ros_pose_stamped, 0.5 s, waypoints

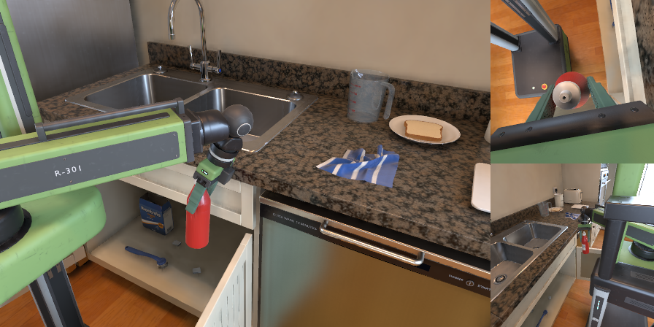R 228 405 837, -37 -16 -91, -9 99 -14, 56. Camera 729 -215 1417, -43 74 -51, 87 50 0
pose: {position: {x: 0.2283, y: 0.4051, z: 0.8374}, orientation: {x: 0.033, y: -0.977, z: 0.077, w: 0.194}}
gripper: {position: 0.0555}

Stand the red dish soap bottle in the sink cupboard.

pose: {position: {x: 0.2283, y: 0.4051, z: 0.8363}, orientation: {x: 0.033, y: -0.978, z: 0.073, w: 0.193}}
gripper: {position: 0.0537}
